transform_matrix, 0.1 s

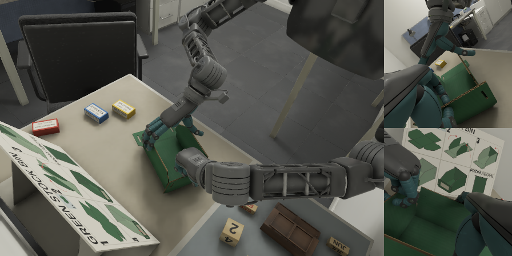R 506 -155 881, 12 22 -97, 95 -32 4, 96, tips 15 -36 106, 21 129 107, 4 131 108, -13 131 104. L 553 -56 882, -3 -19 -98, 21 96 -19, 0, tips 17 -33 107, 20 -47 104, 6 -45 63, -10 -43 56. Base. Camera 897 191 1503, -55 -42 -72, -70 70 13
right matrix: 0.300 0.947 0.116 0.506 0.921 -0.319 0.223 -0.155 0.249 0.040 -0.968 0.881; gripper: 0.096; thumb: 0.015 -0.036 0.106; index: 0.021 0.129 0.107; middle: 0.004 0.131 0.108; ring: -0.013 0.131 0.104
left matrix: -0.976 0.214 -0.034 0.553 0.216 0.957 -0.192 -0.056 -0.009 -0.195 -0.981 0.882; gripper: 0.000; thumb: 0.017 -0.033 0.107; index: 0.020 -0.047 0.104; middle: 0.006 -0.045 0.063; ring: -0.010 -0.043 0.056
base: 0.000 0.000 0.000

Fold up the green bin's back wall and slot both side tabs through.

right matrix: 0.301 0.947 0.114 0.502 0.921 -0.320 0.224 -0.157 0.249 0.037 -0.968 0.879; thumb: 0.015 -0.036 0.107; index: 0.020 0.127 0.108; middle: 0.004 0.130 0.108; ring: -0.013 0.130 0.105
left matrix: -0.976 0.212 -0.037 0.550 0.216 0.958 -0.188 -0.056 -0.004 -0.192 -0.981 0.875; thumb: 0.020 -0.048 0.096; index: 0.024 -0.032 0.094; ring: -0.011 -0.042 0.056
